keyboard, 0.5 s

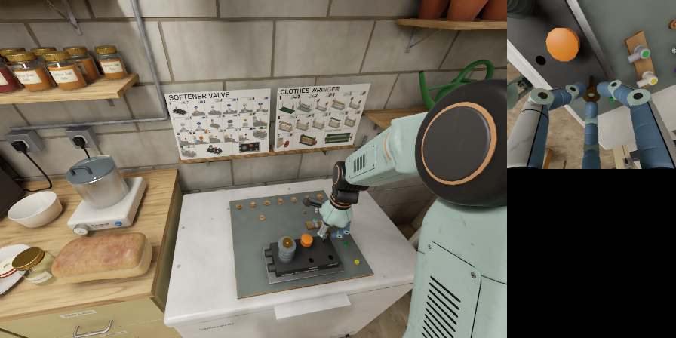R 248 586 385, 0 100 0, 78 0 63, 19, tips 0 -17 146, 15 8 147, -16 9 147. Base. Camera 704, 0 63 78, 100 0 0

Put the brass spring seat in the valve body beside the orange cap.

> a1 f6 x15
